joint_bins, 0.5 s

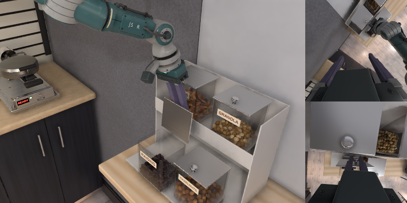R joints 62 7 -88 37 66 -51 -12, 480 -104 231, 28 6 -96, 72 -67 17, 17. L joints 90 8 -64 81 86 -115 72, 348 26 532, 0 0 -100, 0 -100 0, 80. Torso joints 1115. Camera 453 -782 677, -7 84 -54, 100 8 0

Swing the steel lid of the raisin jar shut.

128 182 110 216 109 132 191 46 128 128 128 128 128 128 128 255 128
